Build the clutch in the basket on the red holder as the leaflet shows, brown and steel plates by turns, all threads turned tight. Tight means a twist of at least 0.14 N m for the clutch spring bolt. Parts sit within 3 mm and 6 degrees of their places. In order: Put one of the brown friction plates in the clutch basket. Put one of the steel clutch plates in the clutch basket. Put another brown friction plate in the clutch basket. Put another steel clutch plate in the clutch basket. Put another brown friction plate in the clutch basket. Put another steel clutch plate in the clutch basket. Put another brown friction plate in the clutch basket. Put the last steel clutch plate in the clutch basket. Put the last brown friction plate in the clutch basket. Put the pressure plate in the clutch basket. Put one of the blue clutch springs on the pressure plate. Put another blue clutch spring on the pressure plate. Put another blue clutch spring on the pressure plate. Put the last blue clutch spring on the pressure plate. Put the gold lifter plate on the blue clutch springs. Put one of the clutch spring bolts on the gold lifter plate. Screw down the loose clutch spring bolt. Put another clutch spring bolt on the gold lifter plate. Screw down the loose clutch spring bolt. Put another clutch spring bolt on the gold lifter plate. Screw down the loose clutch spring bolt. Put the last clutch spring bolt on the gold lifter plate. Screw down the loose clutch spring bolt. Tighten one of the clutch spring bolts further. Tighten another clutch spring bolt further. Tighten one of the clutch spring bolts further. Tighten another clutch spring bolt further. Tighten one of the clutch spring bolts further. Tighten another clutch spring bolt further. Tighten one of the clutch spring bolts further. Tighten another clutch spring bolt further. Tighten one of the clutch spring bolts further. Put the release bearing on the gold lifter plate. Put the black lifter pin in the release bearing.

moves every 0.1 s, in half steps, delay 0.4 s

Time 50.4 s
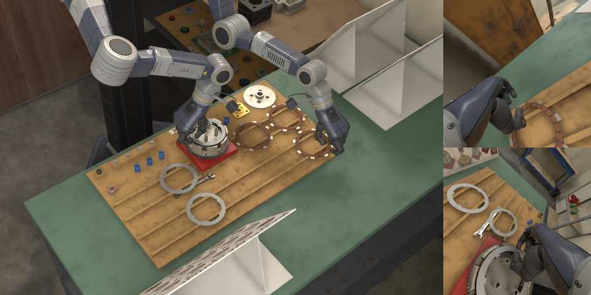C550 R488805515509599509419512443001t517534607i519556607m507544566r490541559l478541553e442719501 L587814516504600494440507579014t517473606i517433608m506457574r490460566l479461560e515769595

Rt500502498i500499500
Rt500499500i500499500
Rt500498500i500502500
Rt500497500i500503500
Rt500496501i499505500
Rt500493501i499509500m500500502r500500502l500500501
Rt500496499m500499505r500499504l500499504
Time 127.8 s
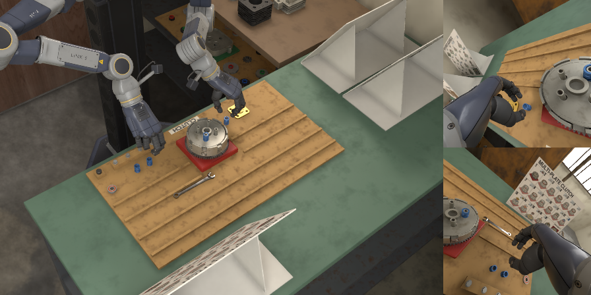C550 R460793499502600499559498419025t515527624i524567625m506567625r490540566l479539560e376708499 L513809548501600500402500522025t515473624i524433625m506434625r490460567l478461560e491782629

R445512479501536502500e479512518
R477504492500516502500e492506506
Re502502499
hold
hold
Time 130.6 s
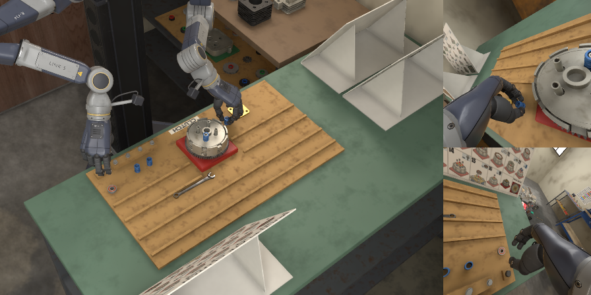C550 R430800487500600500495500400025t515527624i524567625m506567625r490540566l479539560e360715509 L513817548500600500403500522011t515467625i524442626m506440626r490460567l478461560e491782631

Lr500500497
Lm500506497r500500497l501500498
Lr500500497l500500498
L500494502
L500486502t499492497r500499497l500500498
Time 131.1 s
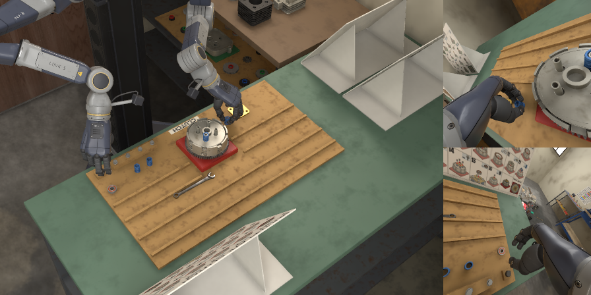C550 R430800487500600500495500400025t515527624i524567625m506567625r490540566l479539560e360715509 L513817548500600500403500522008t516464624i524443625m506439626r490460562l479461556e491782631

L500474500
L500460500
L497442497500498500500r499499499l500499499
L495420495t499491498
L487412485500498500500r500499499l500499499
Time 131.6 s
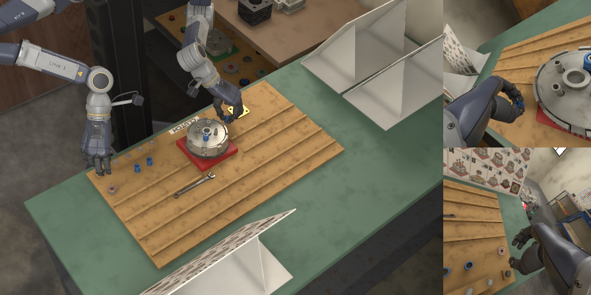C550 R430800487500600500495500400025t515527624i524567625m506567625r490540566l479539560e360715509 L513815548500600500403500522008t516464624i524443625m506440625r490460558l479461553e491782631

L474420471500496500500t499490497i499503499m500506498r500499499l500499499
L462440454500494500500t499489496i499504499m500507497l500499499
L449470436500492500500r500498499
L450494434500492500500m500508497
L461506449500492500500
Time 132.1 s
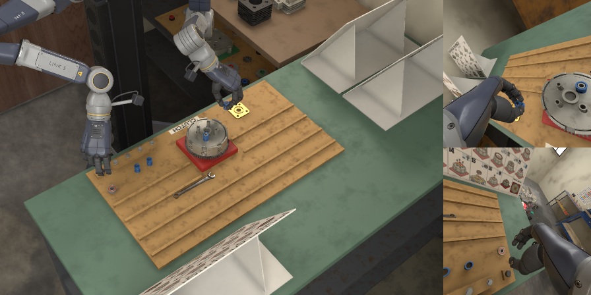C550 R430800487500600500495500400025t515527624i524567625m506567625r490540566l479539560e360715509 L510796545500600500402500520008t516464624i524443625m506440625r490459557l478459552e490782622

L474508469
L490504489
hold
hold
hold
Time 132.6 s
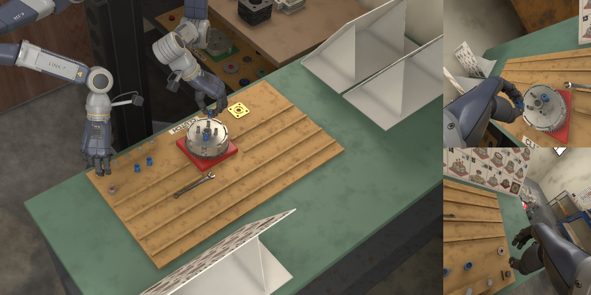C550 R430800486500600500495500400025t515527624i524567625m506567625r490540566l479539560e360715509 L499791529501600500401501513008t515464624i524444625m506439625r490457556l478459551e486776602

hold
L498506501499500496500
L494512501498500491500
L495516503
L499518504
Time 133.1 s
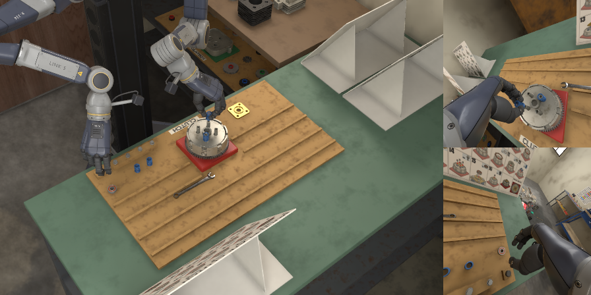C550 R430800487500600500495500400025t515527624i524567625m506567625r490540566l479539560e360715509 L498791528500600500401500513008t515464624i524444625m506439625r490457556l478459551e486776600

L501512502
hold
hold
L503490503
L503476505
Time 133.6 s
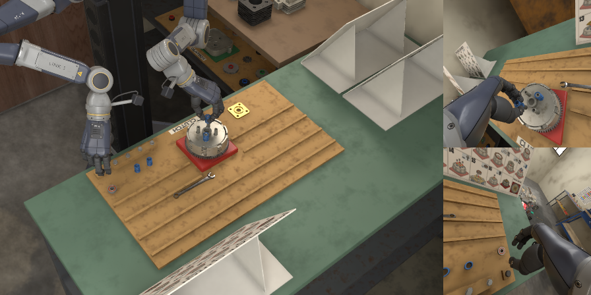C550 R430800487500600500495500400025t515527624i524567625m506567625r490540566l479539560e360715509 L497794528504600499401505514007t515464624i524444625m506440625r490457556l478459551e486776602

L501480502
L500492502m500509496
hold
hold
hold
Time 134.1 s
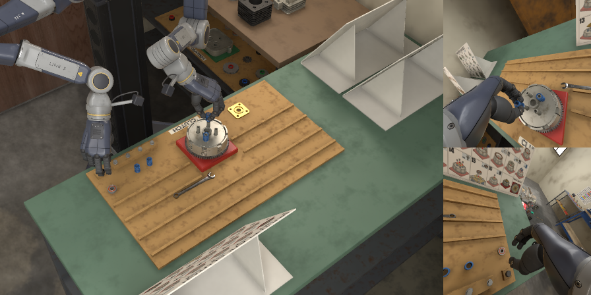C550 R430800487500600500495500400025t515527624i524567625m506567625r490540566l479539560e360715509 L498792528504600499401504513007t515464624i524444625m506439625r490457556l478459551e486776601

hold
L501498504
L503498505
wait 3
L500506502
L500514502
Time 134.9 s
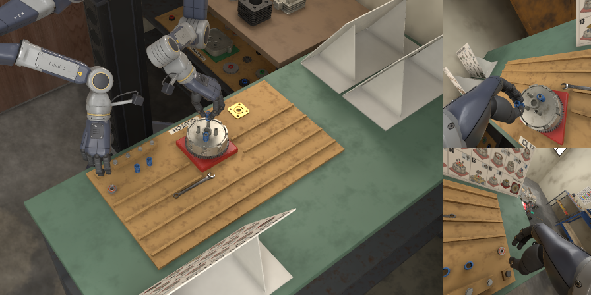C550 R430800487500600500495500400025t515527624i524567625m506567625r490540566l479539560e360715509 L498791528504600499401504513007t515464624i524444625m507440625r490457556l478459551e486776601

L501516502
L501514502
L501508502
hold
hold
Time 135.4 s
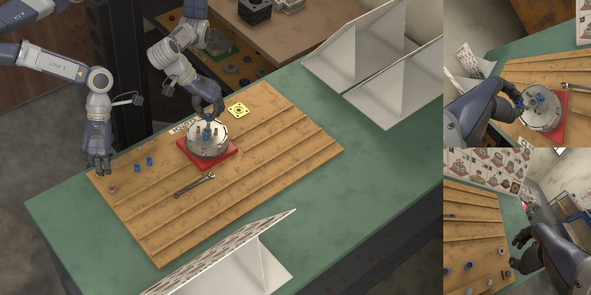C550 R430800487500600500495500400025t515527624i524567625m506567625r490540566l479539560e360715509 L498793528504600499401504513007t515464624i524444625m507440625r490457556l478459551e486776601

L500506502
L499516504
L499518504
L500516502
L500510502
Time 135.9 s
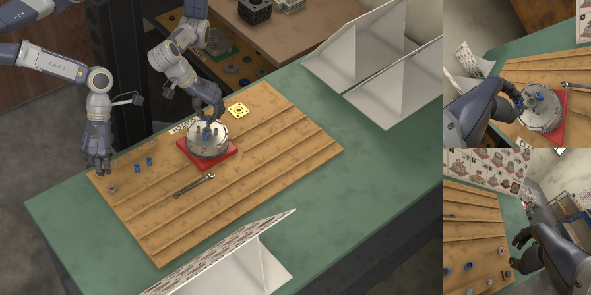C550 R430800487500600500495500400025t515527624i524567625m506567625r490540566l479539560e360715509 L498795528504600499401504513007t515464624i524444625m507440625r490457556l478459551e486776602

Lt501489497i499502499m499510495
hold
hold
Lt500494498i500501500m500505498
Lt499500500i501500500m501500500
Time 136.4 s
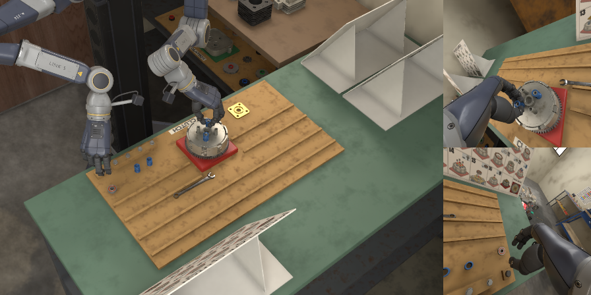C550 R430800487500600500495500400025t515527624i524567625m506567625r490540566l479539560e360715509 L498799528504600499401504513007t515464624i524445625m507440625r490457556l478459551e486777604

Lt500502500i500499500m500498500
Lt500503500i500497500m500497500
Lt500504500i500496500m500497500
Lt500505500i500492501m500496500r500501502l500501501
Lt500504500i500491501r500504504l501503503
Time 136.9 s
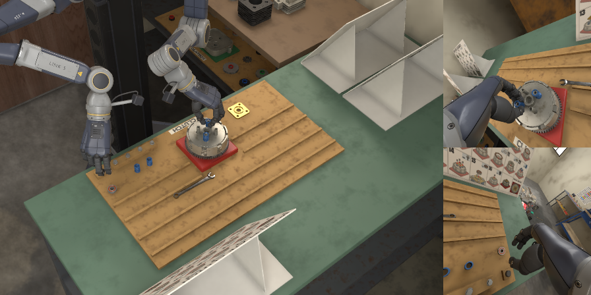C550 R430800487500600500495500400025t515527624i524567625m506567625r490540566l479539560e360715509 L498799528504600499401504513009t515465624i524444625m507438626r490457556l478459551e486777604

Lt500503500m500499500r500501505l501502505
Li500498500r500501503
Lm500501500r500499504
Ll500500502
Lr500500503
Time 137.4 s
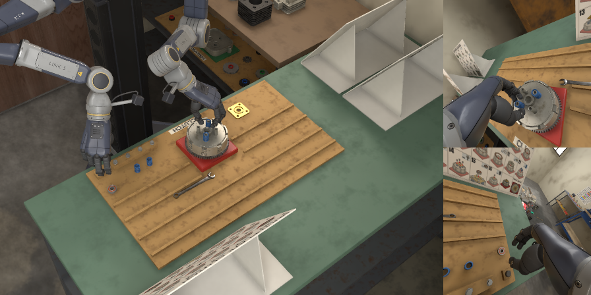C550 R430800487500600500495500400025t515527624i524567625m506567625r490540566l479539560e360715509 L498799528504600499401504514022t515471624i524435625m506433625r490459559l478461553e486777604

Ll500500502
Lr500500502
Lr500500502l501500502
L501486504r500501501
L502460507r500501501l500500501
L521450526500510500500
L549460555500528500500
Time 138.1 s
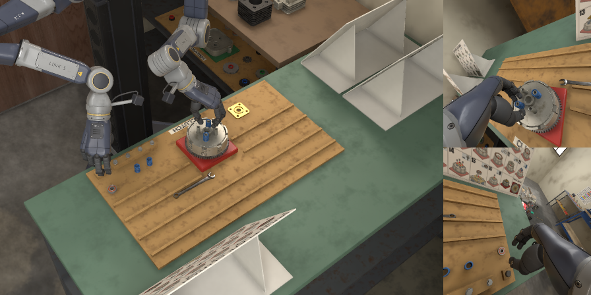C550 R430800487500600500495500400025t515527624i524567625m506567625r490540566l479539560e360715509 L498799528504600499401504513023t515472624i524434625m506434625r490459564l478461558e486777604

R512500511 L569480580500538500500
R533504526 L577498590500544500500
R556510542e548542470 L578512593500546500500
R571514554e574556464 L579522591500544500500
R578518560e588566468 L577528589500544500500
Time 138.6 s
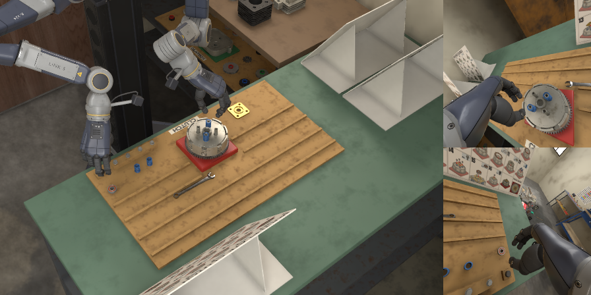C550 R430800486500600500495500400025t515527624i524567625m506567625r490540566l479539560e360715509 L503791534504600499403504523023t515472624i524434625m506434625r490460566l479461560e488779608

R580520562e596570478 L576530588500544500500
R565524553e581558489 L569526582500540498500
R543530535e556540497 L557522569500532498500
R522524518 L538514546500522500500
R506512508 L516506520500510500500
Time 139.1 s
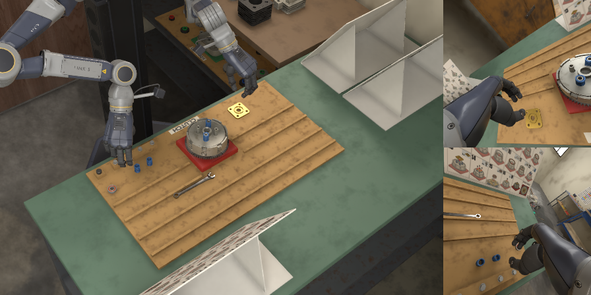C550 R445803498500600500495500400025t515527624i524567625m506567625r490540566l479539560e376728502 L524795558502600498421503561023t515472624i524434625m506434625r490460566l479461560e488781644

R500502502
hold
hold
hold
hold
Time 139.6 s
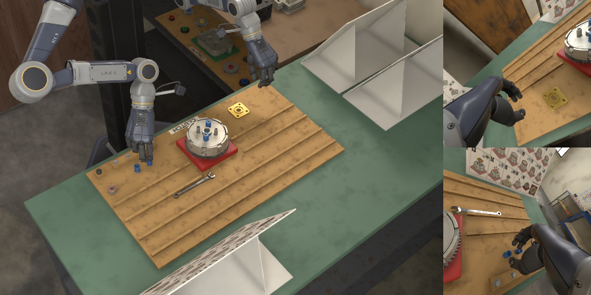C550 R456809506499600500495500400025t515527624i524567625m506567625r490540566l479539560e389738501 L537799573502600497439503579023t515472624i524434625m506434625r490460566l479461560e480777656

L498500501
hold
hold
hold
R500518498
R501536496
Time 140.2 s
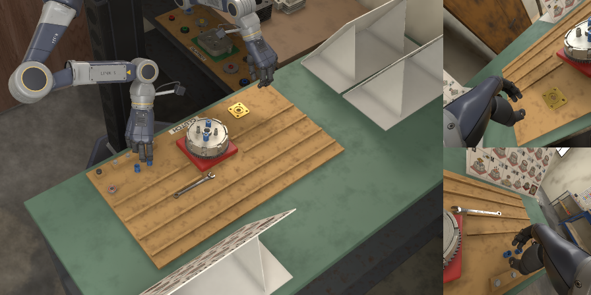C550 R456809506500600500495500400025t515527624i524567625m506567625r490540566l479539560e389738501 L537800573502600498439503579023t515472624i524434625m506434625r490460566l479461560e480777656

R500536500
R500528502
R500516502
hold
hold
Rt500503500i500496500m500496500
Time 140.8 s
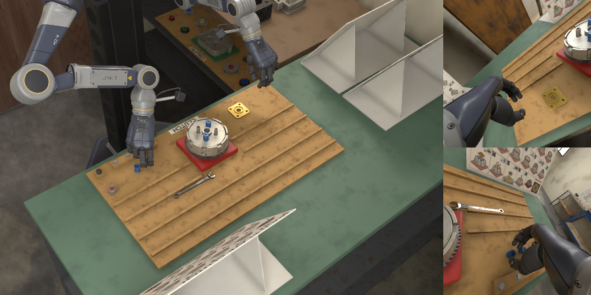C550 R456814506500600500495500400025t515527624i524567625m506567625r490540566l479539560e390740502 L537800573502600498439503579023t515472624i524434625m506434625r490460566l479461560e480777656

Rt500504500i500495500m500495500
Ri500495500m500495500
Rt500503501i499494500m500495500
Rt500503500i500494500m500495500
Rt500504500i500494500m500495500
Ri500494500m500495500
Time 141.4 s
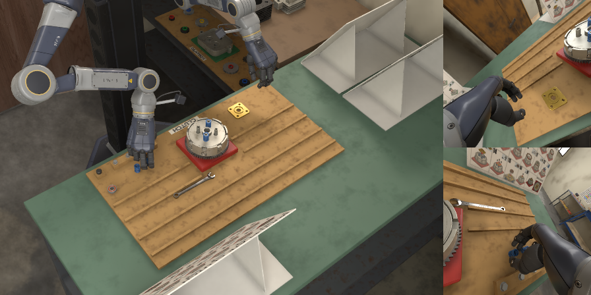C550 R456817506500600500495500400019t515529624i524564626m506563625r490540566l479539560e390741503 L537800573502600498439503579023t515472624i524434625m506434625r490460566l479461560e480777656

Ri499498499m500499499
Rt501508497i499497498m500498498r500500498l500501498
Rt502514495i498496497m500496497r500500497l501500497
Ri499494498m500495498r500500497l501500497
Rt501512497m500494498r500500497l501501497
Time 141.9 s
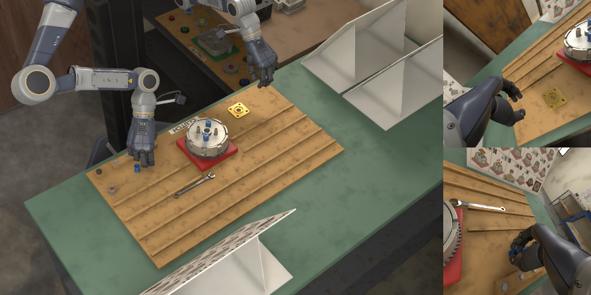C550 R456817506500600500495500400010t515532625i524557626m506557626r490540566l479539560e390741503 L537800573502600498439503579023t515472624i524434625m506434625r490460566l479461560e480777656

Rt501511497i499492497r500500497l501500497
Ri498493497m499493497r500500497l500500498
Rm499494497r500500497l500500498
hold
Rr500501497l500501498 Lt500505501i500495502m500503497
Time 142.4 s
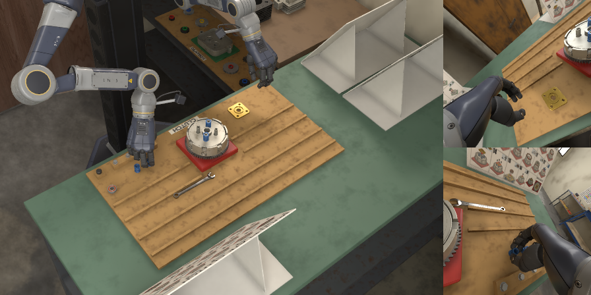C550 R456817506500600500495500400008t515535624i524557626m506558625r490540563l479539556e390741503 L537800573502600498439503579023t515472624i524434625m506434625r490460566l479461560e480777656

Lt500517503i498481503m499516486
Lt500530501i497470501m499523467
Rr499501499l500501499 Lt500533498i494469497m500517457
Lt500523496i494480495m501506470
Li495491497m501500487
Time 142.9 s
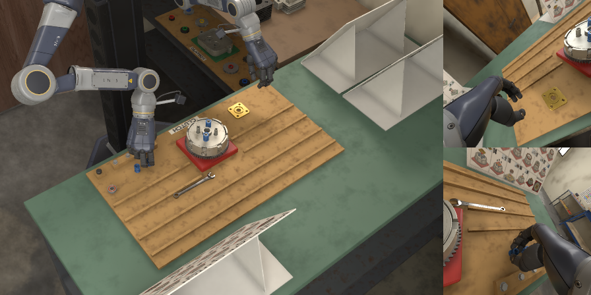C550 R456817506500600500495500400008t515534624i524557625m506557625r491540558l479540553e390741503 L537800573502600498439503579024t515473624i524432626m506435625r490460566l479461560e480777656

Rr500502499l500501499 Lm500499495
Lm500499496
R500498502 Lt500492501i499504501
R500490502 Lt500485501i499511502
R500480502e499490494 Lt500485498i500513501
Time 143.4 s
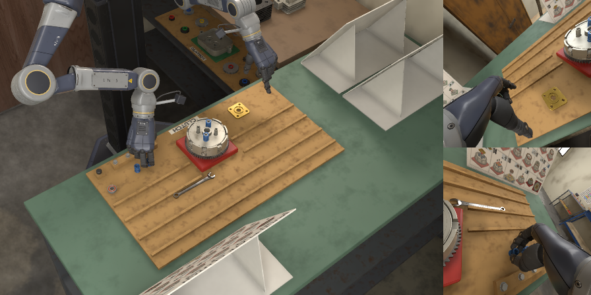C550 R456817506500600500495500400008t515534624i524557625m506557625r490541557l478541551e390741503 L537800573502600498439503579069t515511623i516397625m506458578r490460566l479461560e480777656

R503470503e504486493 Lt500488493i500513496e507500504
R512462509e510490492 Lt501488486i500511490
R529446515500502500500e527496490 Lt501490485i501512483
R542434522500504500500e546502490 Lt501490490i501510487
R551428527500504500500e560504492 Lt500496495i501505493
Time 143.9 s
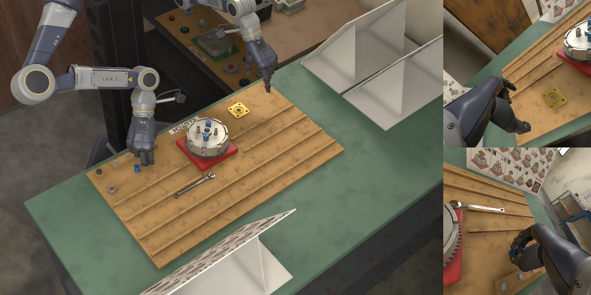C550 R456815506500600500495500400008t515534624i524557625m506557625r490543556l478542551e390740502 L537800573502600498439503579052t515498624i515405626m506457574r490460566l479461560e480777656

R555432528500504500500e569504494 Lt500497498i500503498
R562444531500504500500e585500496
R570458535500506500500e604478494 Lt500497499i500504499m500500498r500500499l500500499
R577476539500506500500e616456495 Lt500499500i500501500m500500499r499500500l501500500
R579492540500504500500e616448503 Lt500497500i500503500m500500499r500500499l501500499
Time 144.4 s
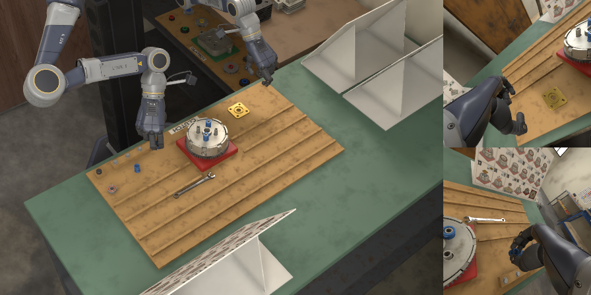C550 R465799510500600500493500400008t515534624i524557625m506557625r490543556l478542551e399739500 L537800573502600498439503579027t516482607i516424608m506457574r490460566l479461560e481777657

R566504532500504500500e592458510 Lt500501500i500501500m500500501r500500501l500500501
R548508524500504498500e563472513 Lt500498500i500503500m500500499r500500499l500500499
R523506514e529486507 Lt501501500i500499500m500500501r500500501l500500501
hold
Lt500501500
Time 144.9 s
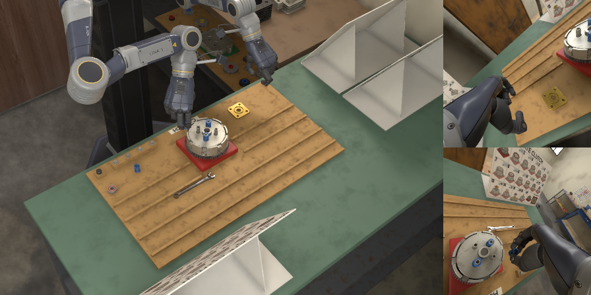C550 R482790519500600500489500401008t515534624i524557625m506557625r490543556l478542551e428732499 L537800573502600498439503579023t516480606i517427607m506457573r490460566l479461559e481777657

hold
hold
hold
R499506504494500501500
R499514504489500502500
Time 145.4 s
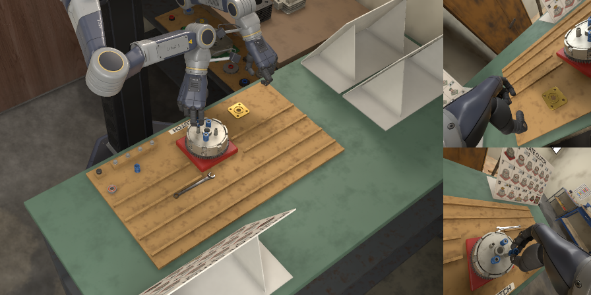C550 R491791523500600500487500401008t515534624i524557625m506557625r490543556l478542551e436728501 L537800573502600498439503579023t517479606i517427607m506457574r490460567l479461560e481777657

R499516504
R500514502
R498508501
hold
hold
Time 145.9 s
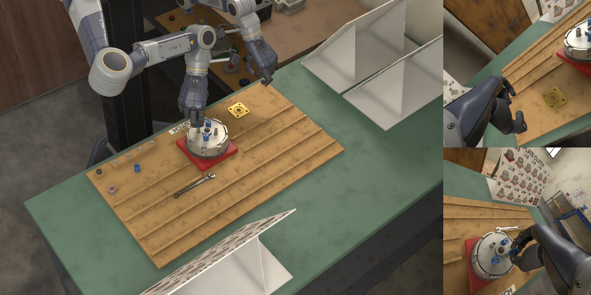C550 R491794523500600496487496401008t515534624i524557625m506557625r490543556l478542551e438729502 L537800573502600498439503579023t516479606i517427607m506457574r490460567l479461560e481777657

hold
R498508501
R498516501
R500518500
R500516500
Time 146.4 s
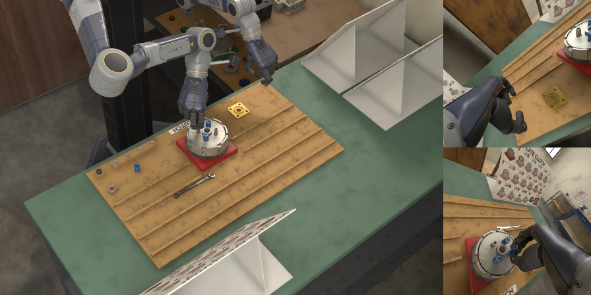C550 R491795523500600496487496401008t515534624i524557625m506557625r490543556l478542551e438730503 L537800573502600498439503579023t516479606i517427607m506457574r490460567l479461560e481777657

R498510501
hold
hold
Rt500512496i499494498
Rt500509497i499496499m500496498
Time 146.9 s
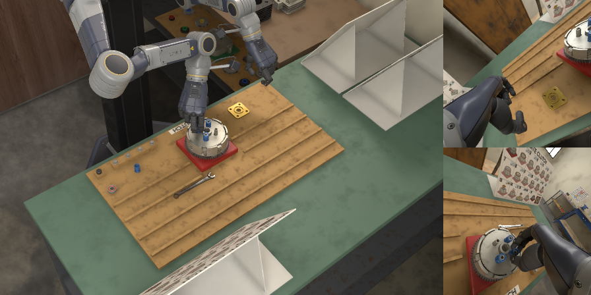C550 R491799523499600496487496401008t515534624i524557625m506557625r490543556l478542551e438732504 L537800573502600498439503579023t516479606i517427607m506457574r490460567l479461560e481777657

Rt500503499i500499499m500499499
Rt501499500i500501500m500501500
Rt501498500i500502500m500502500
Rt500497500i500503500m500503500
Rt500496500i500504500m500504500
Rt500496500i500506500m500506500r500498504l500498503
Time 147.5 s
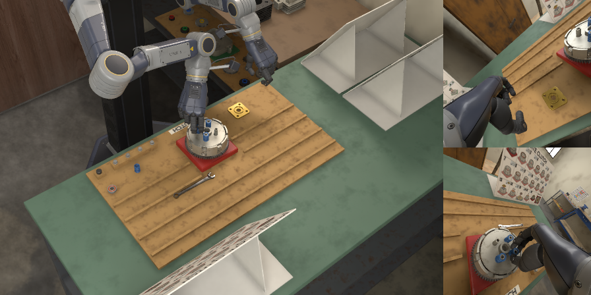C550 R491799523500600496487496401008t514534624i524557625m506557625r490543556l478542551e438732504 L537800573502600498439503579023t516479606i517427607m506457574r490460567l479461560e481777657

Rr500499504l500499503
Rr500498507l501498505
Rl501499502
Rr500500503l501498503
Rr500500502l501499503
